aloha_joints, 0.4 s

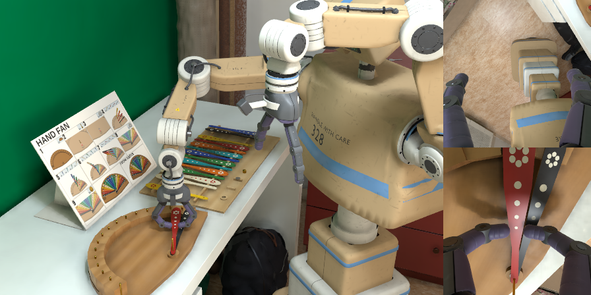R joints 95 26 -119 84 -63 5 -6, 432 -259 751, 0 0 -100, -91 42 0, 15, tips 0 -17 130, 0 15 130. L joints 165 0 -144 84 -51 77 -106, 373 168 1168, 0 0 -100, 0 -100 0, 126, tips 0 75 146, 0 -74 147. Torso joints 436. Base. Camera 887 960 1678, -39 -80 -46, -90 44 0
[2.879, -0.002, -2.517, 1.462, -0.896, 1.346, -1.851, 1.00, 0.000, 0.075, 0.146, 0.000, -0.074, 0.147, 1.651, 0.460, -2.069, 1.469, -1.092, 0.079, -0.113, 0.12, 0.000, -0.017, 0.130, 0.000, 0.015, 0.130, 0.436, 0.000, 0.000, 0.000]

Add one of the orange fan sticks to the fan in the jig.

[2.879, -0.002, -2.517, 1.462, -0.896, 1.346, -1.851, 1.00, 0.000, 0.075, 0.146, 0.000, -0.074, 0.147, 1.661, 0.466, -2.064, 1.483, -1.101, 0.081, -0.106, 0.15, 0.000, -0.018, 0.130, 0.000, 0.017, 0.130, 0.436, 0.000, 0.000, 0.000]
